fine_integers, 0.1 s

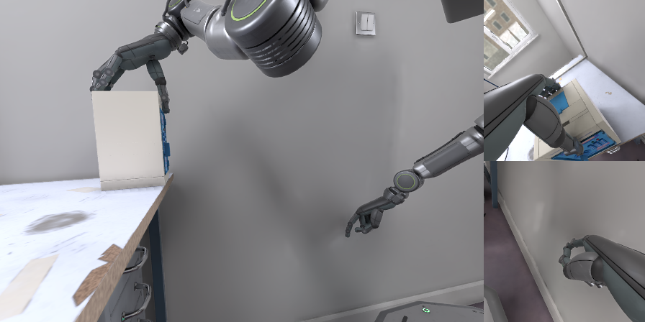R 346 -192 439, 0 0 -100, 100 0 0, 0, tips 39 93 113, 35 131 144, 6 48 76, -12 45 70, -26 45 65. L 645 490 906, 5 7 -100, -53 -85 -9, 114, tips 19 9 147, 25 -131 143, 5 -129 148, -15 -130 142, -33 -121 124. Camera 75 712 799, 71 -70 -7, -70 -71 -5
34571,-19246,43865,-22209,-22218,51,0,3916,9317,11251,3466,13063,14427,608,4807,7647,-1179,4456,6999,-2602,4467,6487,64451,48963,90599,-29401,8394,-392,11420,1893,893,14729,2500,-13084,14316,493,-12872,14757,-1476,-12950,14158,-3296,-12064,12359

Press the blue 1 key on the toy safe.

34543,-19244,43885,-22208,-22222,27,0,3915,9309,11248,3473,13056,14428,606,4809,7636,-1184,4466,6971,-2576,4474,6498,64449,48949,92390,-29443,8382,-407,10592,1816,-1751,15016,2459,-11783,14705,549,-11183,14950,-1426,-12509,14264,-3382,-12404,12147
